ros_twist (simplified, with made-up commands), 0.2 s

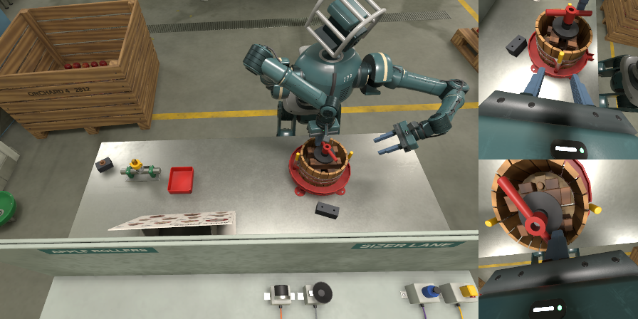R 343 -73 217, 0 0 -100, 9 -100 0, 0. L 381 166 227, -1 -79 -62, -100 1 0, 50. Base. Camera 1004 -373 1116, -55 -3 -84, 2 100 -5

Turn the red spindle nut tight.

right_twist: {linear: {x: -0.052, y: 0.157, z: -0.004}, angular: {x: 0.00, y: 0.00, z: 0.00}}
right_gripper: {position: 0.000}
left_twist: {linear: {x: 0.000, y: 0.000, z: 0.000}, angular: {x: 0.00, y: 0.00, z: 0.00}}
left_gripper: {position: 0.050}
cmd_vel: {linear: {x: 0.000, y: 0.000}, angular: {z: 0.00}}
